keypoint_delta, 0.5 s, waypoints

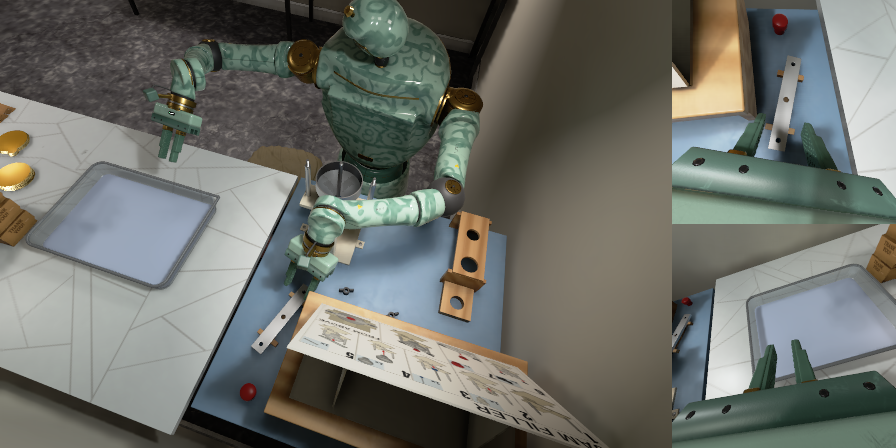R -403 682 613, -29 64 -71, -92 1 38, 22. L -51 779 295, -32 83 -45, -81 1 59, 50. Base. Camera 875, 4 85 52, 100 -5 0

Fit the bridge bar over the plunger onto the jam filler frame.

R500500500 L496531498498498497498497497 B500500500
